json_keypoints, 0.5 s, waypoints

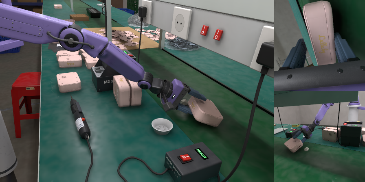R 729 321 53, 82 37 -43, -39 -18 -90, 60. Camera 755 -351 441, -32 82 -47, 92 39 4
{"arm": {"points": [630.4, 276.2, 104.7, 744.8, 327.9, 89.6, 713.9, 313.6, 17.4]}}

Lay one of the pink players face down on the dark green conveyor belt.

{"arm": {"points": [605.3, 263.6, 99.0, 719.5, 315.1, 82.3, 687.8, 300.5, 10.6]}}
